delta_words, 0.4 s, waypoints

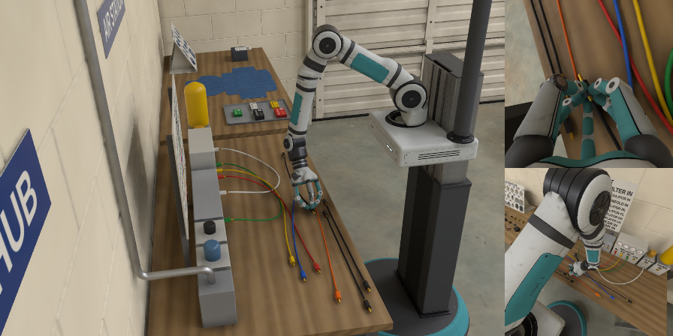R 163 1092 1624, 18 80 -57, -24 59 77, 15, tips 0 -17 143, 12 -5 143, 10 11 143, -10 11 144, -13 -4 142. Base. Camera 1118, -3 49 87, 100 5 0

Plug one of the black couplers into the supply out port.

R up 8 close 2t500523485i469511473m479473473r522473472l530510474
